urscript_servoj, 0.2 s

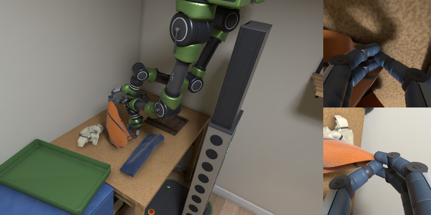R joints -55 12 99 -8 -97 29, 468 205 322, 75 34 -57, 52 23 82, 0, tips 0 0 144, 12 4 146, -12 1 146. L joints -22 3 68 7 -99 21, 398 99 28, 20 6 -98, -98 4 -20, 0, tips 0 4 145, 12 -5 148, -12 0 145. Torso joints 838. Base. Camera -218 998 939, 37 -77 -52, -86 -50 13
servoj([-0.9618, 0.2028, 1.7325, -0.1380, -1.6987, 0.5003]) # right
rq_move(255) # right
set_thumb([0.000, 0.000, 0.144]) # right
set_index([0.012, 0.004, 0.146]) # right
set_middle([-0.012, 0.001, 0.146]) # right
servoj([-0.3843, 0.0505, 1.1897, 0.1149, -1.7274, 0.3670]) # left
rq_move(255) # left
set_thumb([0.000, 0.004, 0.145]) # left
set_index([0.012, -0.005, 0.148]) # left
set_middle([-0.012, 0.000, 0.145]) # left
set_torso([0.838])
set_base([0.000, 0.000, 0.0000])

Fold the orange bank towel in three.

servoj([-0.8795, 0.2555, 1.6681, -0.0908, -1.7204, 0.3751]) # right
rq_move(254) # right
set_thumb([0.000, 0.019, 0.131]) # right
set_index([0.012, -0.011, 0.138]) # right
set_middle([-0.012, -0.016, 0.136]) # right
servoj([-0.4099, -0.0047, 1.2814, 0.0944, -1.7002, 0.4000]) # left
set_thumb([0.000, -0.018, 0.132]) # left
set_index([0.012, 0.017, 0.136]) # left
set_middle([-0.012, 0.012, 0.138]) # left
set_base([0.000, 0.000, 0.0002])
